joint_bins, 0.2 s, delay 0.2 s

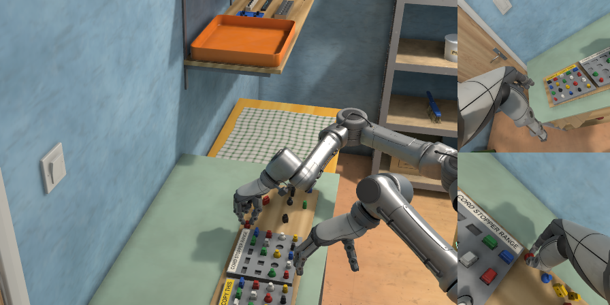R joints 76 63 -73 109 55 -71 72, 720 -232 40, 0 0 -100, 100 -5 0, 1, tips 16 38 135, 17 63 136, 7 47 80, -11 43 71. L joints 105 82 -67 106 -88 85 -131, 549 246 279, 0 0 -100, -100 0 0, 104, tips 9 10 133, 25 -112 135, 6 -113 135, -11 -113 131. Torso joints 500. Base. Camera 751 1284 1164, 2 -86 -50, -100 -2 1

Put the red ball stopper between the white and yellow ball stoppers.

129 128 129 128 129 127 127 0 128 131 127 128 125 127 128 128 125 128 128 126 128 128 128 128 128 128 128 255 128 128 128 128 128 128 128 128 128 128 128 128 128 128 128 128
